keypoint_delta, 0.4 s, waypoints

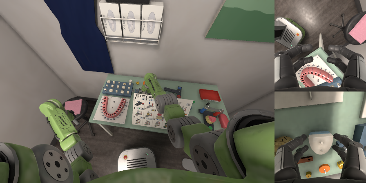R 73 834 528, -12 99 3, -97 -12 23, 72, tips 18 -44 147, 18 44 147, -18 44 147, -18 -44 147. L -464 749 234, 0 100 0, -69 0 72, 37, tips 18 26 130, 18 -26 131, -18 -26 130, -18 26 130. Base. Head -7 56. Camera 1675, 0 83 56, 100 0 0

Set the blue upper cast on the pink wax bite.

R500500500471497508528504494t500511500i500490500m500483500r500517500 L500500501504500496497500502t500499499i500501499m500501500r500500500 B500500500
